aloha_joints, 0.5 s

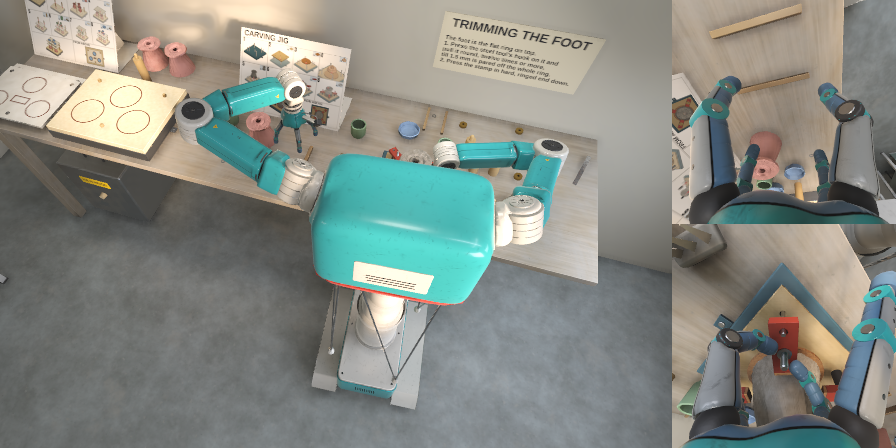R joints 69 37 -75 131 68 -90 23, 291 -85 75, 7 6 -100, 11 99 7, 22, tips 0 -18 111, 96 0 109, 0 18 111, -91 0 113. L joints 62 93 -56 127 -81 86 -104, 353 375 185, 0 1 -100, -89 -45 0, 96, tips 0 56 126, 65 0 125, 0 -54 127, -65 0 125. Torso joints 398. Base. Camera -581 41 1256, 51 11 -86, 21 -98 0
[1.086, 1.627, -0.969, 2.211, -1.422, 1.497, -1.811, 0.76, 0.000, 0.056, 0.126, 0.065, 0.000, 0.125, 0.000, -0.054, 0.127, -0.065, 0.000, 0.125, 1.213, 0.642, -1.307, 2.291, 1.189, -1.578, 0.402, 0.17, 0.000, -0.018, 0.111, 0.096, 0.000, 0.109, 0.000, 0.018, 0.111, -0.091, 0.000, 0.113, 0.398, 0.000, 0.000, 0.000]

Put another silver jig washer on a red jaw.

[1.085, 1.628, -0.969, 2.210, -1.422, 1.496, -1.813, 1.00, 0.000, 0.070, 0.123, 0.096, 0.000, 0.108, 0.000, -0.071, 0.123, -0.097, 0.000, 0.108, 1.215, 0.641, -1.306, 2.293, 1.191, -1.579, 0.405, 0.17, 0.000, -0.018, 0.112, 0.096, 0.000, 0.109, 0.000, 0.018, 0.111, -0.096, 0.000, 0.109, 0.398, 0.000, 0.000, -0.001]
